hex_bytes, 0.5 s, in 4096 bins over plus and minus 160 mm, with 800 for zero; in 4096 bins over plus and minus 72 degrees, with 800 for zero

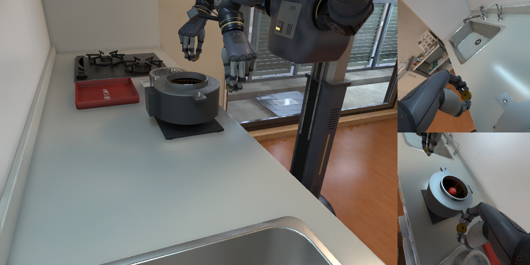R -11 272 1092, 0 100 -1, -56 -1 -83, 20, tips 15 29 124, 23 64 125, 6 64 125, -10 43 56, -22 42 51. L 92 271 785, -1 100 0, -27 0 96, 19, tips 15 -30 124, 23 -64 125, 6 -63 125, -10 -43 56, -22 -42 51. Base. Camera 454, 1 47 88, 100 -2 0

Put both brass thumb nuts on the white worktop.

84967CC6D808803A32F418007EA80C80180C8097FE80A805800800800800800800698745C837FA803D42F538008008007FF80C7FF800800800800800800800800800800800800
